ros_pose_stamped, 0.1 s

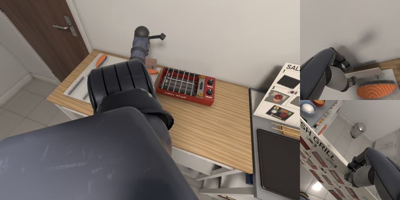R 416 -375 384, -16 14 -98, 73 -65 -21, 0, tips 15 39 125, 20 54 125, 4 50 126, -12 46 121, -27 50 109. L 275 775 153, 4 6 -100, -31 -95 -7, 6, tips 15 -32 124, 16 -62 125, 7 -44 74, -10 -40 66, -21 -39 60. Base. Head 73 56. Camera 72 67 696, 17 53 -83, 95 -30 0
right_pose: {position: {x: 0.4164, y: -0.3750, z: 0.3839}, orientation: {x: -0.908, y: -0.406, z: 0.044, w: 0.095}}
right_gripper: {position: 0.0000}
right_thumb: {thumb_x: 0.0145, thumb_y: 0.0391, thumb_z: 0.1246}
right_index: {index_x: 0.0201, index_y: 0.0537, index_z: 0.1249}
right_middle: {middle_x: 0.0041, middle_y: 0.0503, middle_z: 0.1260}
right_ring: {ring_x: -0.0124, ring_y: 0.0461, ring_z: 0.1213}
right_little: {little_x: -0.0275, little_y: 0.0496, little_z: 0.1087}
left_pose: {position: {x: 0.2751, y: 0.7748, z: 0.1526}, orientation: {x: -0.987, y: 0.155, z: -0.017, w: 0.035}}
left_gripper: {position: 0.0063}
left_thumb: {thumb_x: 0.0147, thumb_y: -0.0318, thumb_z: 0.1238}
left_index: {index_x: 0.0156, index_y: -0.0622, index_z: 0.1253}
left_middle: {middle_x: 0.0067, middle_y: -0.0440, middle_z: 0.0744}
left_ring: {ring_x: -0.0097, ring_y: -0.0401, ring_z: 0.0660}
left_little: {little_x: -0.0212, little_y: -0.0390, little_z: 0.0595}
base: {forward: 0.0000, left: 0.0000, turn_left: 0.000}
head: {pan: 1.266, tilt: 0.978}

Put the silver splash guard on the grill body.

right_pose: {position: {x: 0.4165, y: -0.3749, z: 0.3848}, orientation: {x: -0.908, y: -0.406, z: 0.044, w: 0.095}}
right_thumb: {thumb_x: 0.0129, thumb_y: 0.0561, thumb_z: 0.1183}
right_index: {index_x: 0.0197, index_y: 0.0426, index_z: 0.1200}
right_middle: {middle_x: 0.0044, middle_y: 0.0460, middle_z: 0.1239}
right_ring: {ring_x: -0.0113, ring_y: 0.0430, ring_z: 0.1197}
right_little: {little_x: -0.0275, little_y: 0.0495, little_z: 0.1086}
left_pose: {position: {x: 0.2667, y: 0.7945, z: 0.1576}, orientation: {x: -0.972, y: 0.230, z: -0.019, w: 0.043}}
left_gripper: {position: 0.0064}
left_thumb: {thumb_x: 0.0147, thumb_y: -0.0316, thumb_z: 0.1238}
left_index: {index_x: 0.0152, index_y: -0.0614, index_z: 0.1253}
left_middle: {middle_x: 0.0066, middle_y: -0.0440, middle_z: 0.0738}
left_ring: {ring_x: -0.0099, ring_y: -0.0403, ring_z: 0.0655}
left_little: {little_x: -0.0209, little_y: -0.0389, little_z: 0.0596}
base: {forward: 0.0000, left: 0.0003, turn_left: 0.000}
head: {pan: 1.265, tilt: 0.978}
